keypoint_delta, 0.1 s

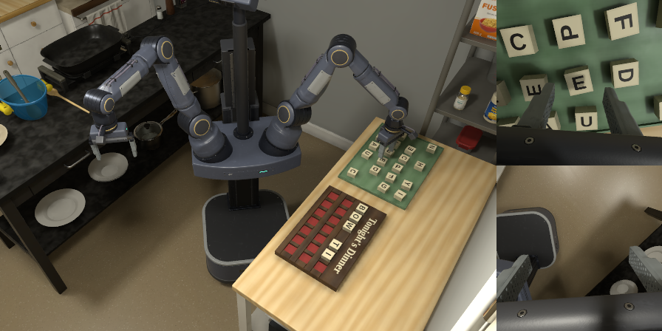R -465 1039 1062, 0 100 0, -99 0 -12, 110. L 539 1258 1281, 0 100 0, -79 0 -61, 54. Base. Camera 1338, -1 72 69, 100 2 0

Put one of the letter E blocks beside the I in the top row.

R500500500 L526508541506500493494500507 B500500500
